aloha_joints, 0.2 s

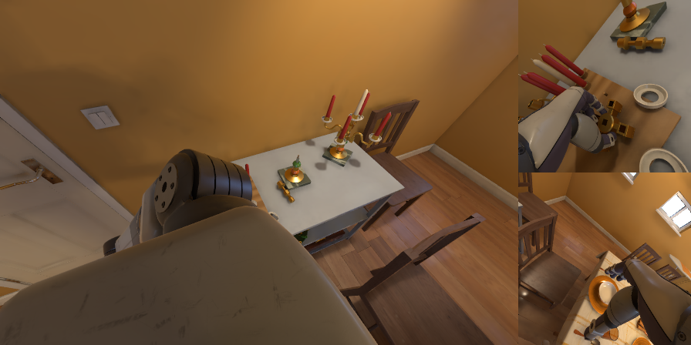R joints 56 79 -29 116 -104 87 -148, 487 -391 1321, 0 0 -100, 100 0 0, 96, tips 15 -12 123, 21 106 124, 4 106 125, -13 107 122, -28 104 102. L joints -43 14 13 111 -18 -55 76, 208 440 820, 0 0 -100, -43 -90 0, 20, tips 15 -23 125, 15 -72 125, 7 -44 75, -10 -40 66, -22 -39 60. Torso joints 893. Base. Head 66 50. Camera 81 70 1600, 26 59 -77, 92 -40 0
[-0.759, 0.240, 0.222, 1.937, -0.319, -0.955, 1.320, 0.21, 0.015, -0.023, 0.125, 0.015, -0.072, 0.125, 0.007, -0.044, 0.075, -0.010, -0.040, 0.066, -0.022, -0.039, 0.060, 0.984, 1.372, -0.508, 2.033, -1.811, 1.510, -2.590, 1.00, 0.015, -0.012, 0.123, 0.021, 0.106, 0.124, 0.004, 0.106, 0.125, -0.013, 0.107, 0.122, -0.028, 0.104, 0.102, 0.893, 0.000, 0.000, 0.000, 1.159, 0.873]

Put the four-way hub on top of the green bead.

[-0.759, 0.240, 0.222, 1.937, -0.320, -0.955, 1.320, 0.03, 0.016, -0.040, 0.120, 0.017, -0.053, 0.120, 0.007, -0.044, 0.072, -0.010, -0.040, 0.063, -0.021, -0.039, 0.058, 0.983, 1.373, -0.508, 2.033, -1.811, 1.509, -2.590, 1.00, 0.015, -0.012, 0.123, 0.021, 0.106, 0.124, 0.004, 0.106, 0.125, -0.013, 0.107, 0.122, -0.028, 0.104, 0.102, 0.893, 0.000, 0.000, 0.000, 1.157, 0.872]
